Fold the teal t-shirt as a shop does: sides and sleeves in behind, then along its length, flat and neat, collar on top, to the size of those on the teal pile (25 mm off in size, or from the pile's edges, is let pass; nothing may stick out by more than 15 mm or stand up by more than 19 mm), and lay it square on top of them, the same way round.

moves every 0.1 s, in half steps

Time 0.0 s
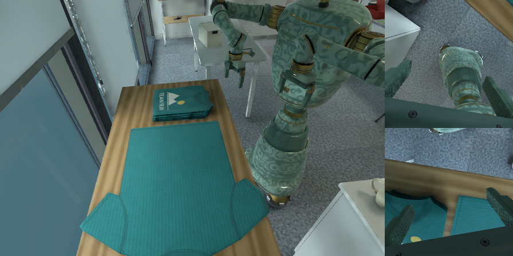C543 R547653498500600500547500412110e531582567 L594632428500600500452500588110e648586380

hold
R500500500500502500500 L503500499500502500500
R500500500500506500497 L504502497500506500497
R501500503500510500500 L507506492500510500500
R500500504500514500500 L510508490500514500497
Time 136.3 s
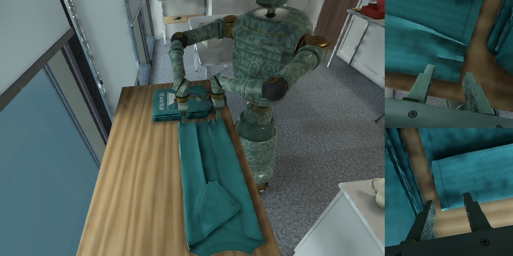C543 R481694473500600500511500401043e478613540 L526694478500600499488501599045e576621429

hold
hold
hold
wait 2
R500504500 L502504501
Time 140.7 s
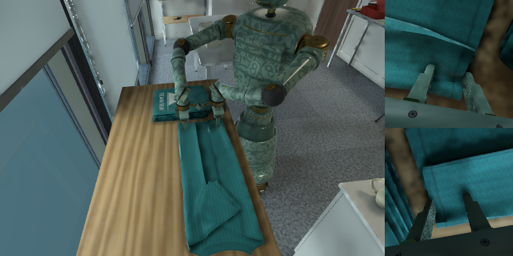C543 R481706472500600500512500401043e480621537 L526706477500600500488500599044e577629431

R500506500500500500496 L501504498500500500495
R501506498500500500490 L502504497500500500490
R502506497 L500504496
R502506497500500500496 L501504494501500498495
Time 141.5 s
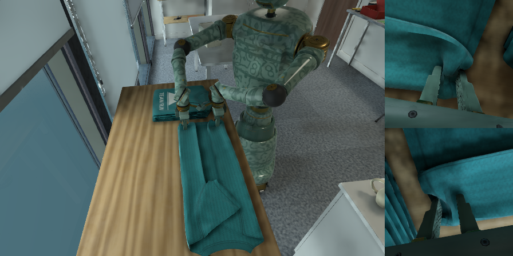C543 R481706470500600500512500401019e481621536 L526706476500600500488500599020e578629430

L501504494
R502504497500500500494 L501506494500500500494
R501504494 L501504494
R501504494500500500496 L501504494500500500495
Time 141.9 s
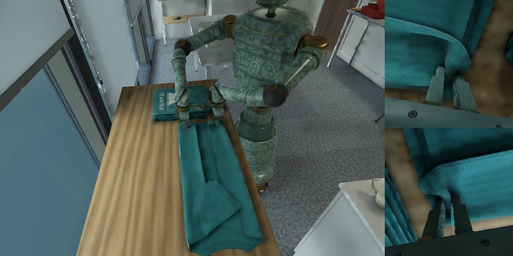C543 R481706469500600500511500401010e481621535 L526706475500600500488500599011e578629429

L502504492
R502504497500498500497 L501504494498500499496
R500504496 L501504494
R500504496 L501504494
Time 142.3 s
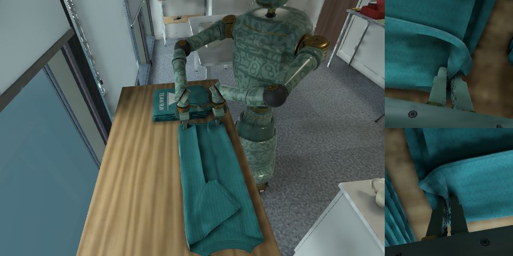C543 R481706469500600500512500401006e482621534 L526706474500600500488500599009e578629429

R500504496 L500504491
R503504495
R502504497 L501504494
hold
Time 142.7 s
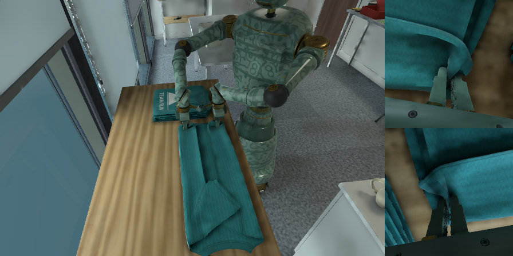C543 R481706468500600500512500401006e482621533 L526706474500600500488500599009e579629429

hold
hold
R500498500 L500500500
R501492503 L500492500
R500482504 L501482503
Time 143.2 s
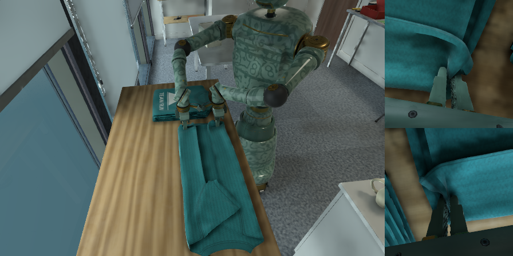C543 R481705468500600500512500401006e482621534 L526705473500600500488500599009e579628428

R499472506500500500495 L499472506
R501466507 L500466509
R500466509 L500466509
R498464508 L501466507
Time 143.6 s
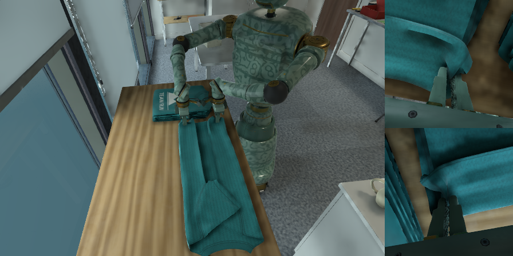C543 R481698470500600500512500401004e480616536 L526698475500600500488501599009e578624428

R501466507 L499466506
R501466507 L499468506
R501468507 L501470507
R500474504 L501476507
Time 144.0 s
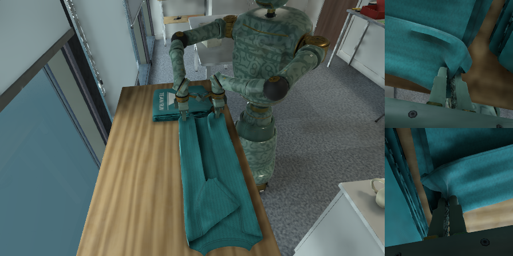C543 R481692471500600500512500401004e478612538 L526692476500600499488501599009e577619428

R500484504 L500482504
R501492503
hold
hold
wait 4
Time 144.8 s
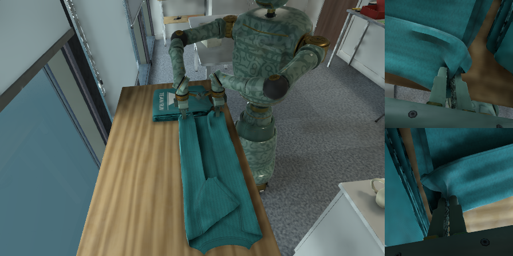C543 R481690471500600500512500401004e478611539 L526690477500600500488501599009e576618428

R501494503 L501494503
R500488504 L500488504
R500480509 L501480507
R500474512 L499474511
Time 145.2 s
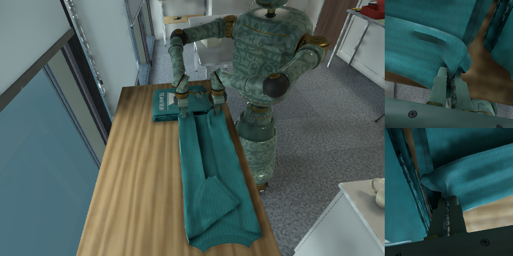C543 R481687472500600500512500401004e477609540 L526687478500600499488501599009e576616428

R499464513 L499464513
R498458515 L498458515
R499454518 L499454518
R499452518 L498452520e493474505
